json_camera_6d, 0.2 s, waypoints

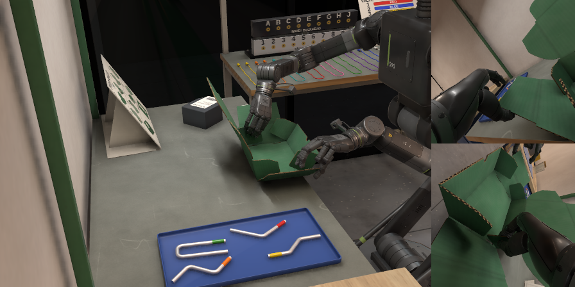R 140 -34 1746, -35 85 40, 6 44 -89, 0, tips 14 37 124, 21 49 125, 4 50 124, -12 50 121, -27 53 109. L 265 71 1408, -57 83 -1, 64 44 63, 70, tips 15 -4 124, 24 -89 125, 6 -89 125, -10 -40 66, -22 -39 60. Base. Camera 1646, -6 -90 -44
{"right": {"position": [0.140, -0.034, 1.746], "rotation": [0.934, 0.291, 0.208, 0.061, 0.442, -0.895], "gripper": 0.000, "thumb": [0.014, 0.037, 0.124], "index": [0.021, 0.049, 0.125], "middle": [0.004, 0.050, 0.124], "ring": [-0.012, 0.050, 0.121], "little": [-0.027, 0.053, 0.109]}, "left": {"position": [0.265, 0.071, 1.408], "rotation": [-0.519, -0.351, 0.779, 0.641, 0.443, 0.627], "gripper": 0.070, "thumb": [0.015, -0.004, 0.124], "index": [0.024, -0.089, 0.125], "middle": [0.006, -0.089, 0.125], "ring": [-0.010, -0.040, 0.066], "little": [-0.022, -0.039, 0.060]}, "base": [0.000, 0.000, 0.000]}

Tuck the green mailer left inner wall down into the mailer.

{"right": {"position": [0.140, -0.033, 1.747], "rotation": [0.934, 0.291, 0.209, 0.062, 0.443, -0.894], "gripper": 0.001, "thumb": [0.017, 0.066, 0.110], "index": [0.019, 0.030, 0.116], "middle": [0.005, 0.043, 0.120], "ring": [-0.011, 0.044, 0.118], "little": [-0.026, 0.052, 0.109]}, "left": {"position": [0.251, 0.018, 1.427], "rotation": [-0.546, -0.338, 0.767, 0.713, 0.293, 0.637], "gripper": 0.070, "thumb": [0.015, -0.004, 0.124], "index": [0.024, -0.089, 0.125], "middle": [0.006, -0.090, 0.125], "ring": [-0.010, -0.040, 0.066], "little": [-0.021, -0.039, 0.060]}, "base": [0.000, 0.000, 0.000]}
